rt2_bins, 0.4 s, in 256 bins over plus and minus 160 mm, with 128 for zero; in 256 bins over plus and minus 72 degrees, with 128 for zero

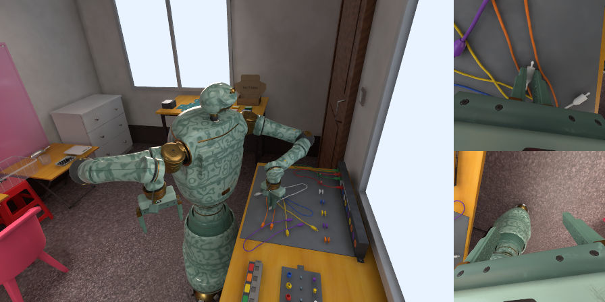R 298 -427 259, 0 1 -100, -36 -93 -1, 110. L 369 108 19, -1 0 -100, -100 0 1, 12. Base. Camera 903 -694 860, -63 61 -48, 71 70 -5

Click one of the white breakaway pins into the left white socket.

0 128 128 128 128 128 128 0 136 144 207 128 126 154 255 128 128 128
